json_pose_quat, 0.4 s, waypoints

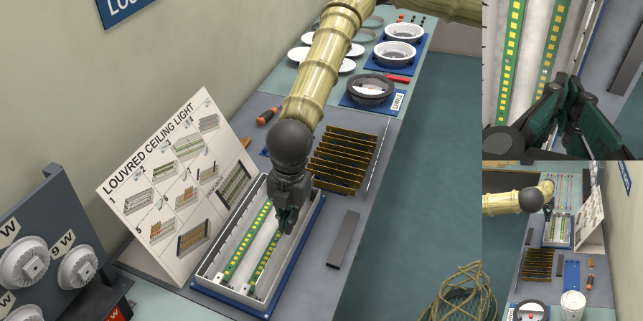R 669 171 103, 1 0 -100, -99 12 0, 1. Camera 515 743 812, 31 -69 -66, -94 -34 -8
{"arm": {"position": [0.669, 0.171, 0.103], "rotation": [0.003, -0.662, 0.749, 0.000], "gripper": 0.001}}

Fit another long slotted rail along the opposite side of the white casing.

{"arm": {"position": [0.669, 0.171, 0.099], "rotation": [0.015, -0.662, 0.749, 0.010], "gripper": 0.000}}
